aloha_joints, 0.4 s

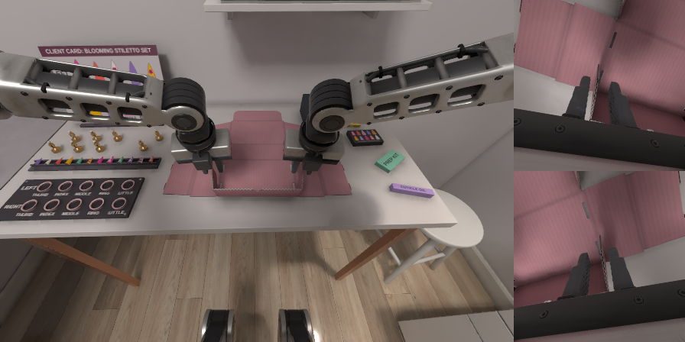R joints 105 32 -118 114 79 -65 89, 433 -111 83, 24 0 -97, -10 -99 -3, 26. L joints 97 35 -108 113 75 -72 88, 435 108 84, 24 0 -97, 10 -99 3, 26. Torso joints 383. Base. Head 0 50. Camera 117 0 452, 64 0 -77, 0 -100 0
[1.699, 0.602, -1.893, 1.974, 1.318, -1.254, 1.532, 0.24, 1.832, 0.565, -2.056, 1.982, 1.380, -1.129, 1.562, 0.24, 0.383, 0.000, 0.000, 0.000, -0.001, 0.874]

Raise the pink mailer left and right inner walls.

[1.724, 0.612, -1.873, 1.996, 1.348, -1.282, 1.529, 0.24, 1.861, 0.577, -2.034, 2.002, 1.418, -1.160, 1.553, 0.24, 0.384, 0.000, 0.000, 0.000, -0.001, 0.873]
